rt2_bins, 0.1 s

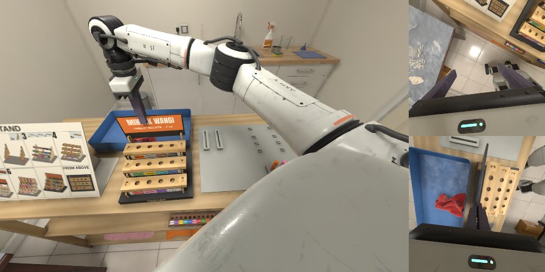R 590 -111 248, -1 0 -100, -84 54 1, 3. L 380 330 324, 0 0 -100, 0 -100 0, 128. Base. Head -37 45. Camera 135 -49 562, 56 -43 -71, -60 -80 0

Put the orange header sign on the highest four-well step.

0 128 128 126 128 128 128 255 128 128 128 128 128 128 0 128 128 128 128 128
